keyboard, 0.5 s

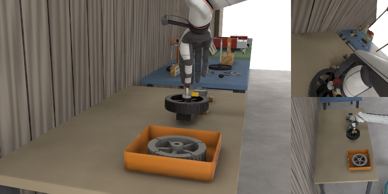R 147 223 1185, 0 100 0, -2 0 100, 14, tips 22 46 177, 30 82 179, 5 79 179, -17 74 173, -40 77 155. Camera 382, 0 24 97, 100 0 0

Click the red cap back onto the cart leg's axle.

> a1 f4 s1 x13
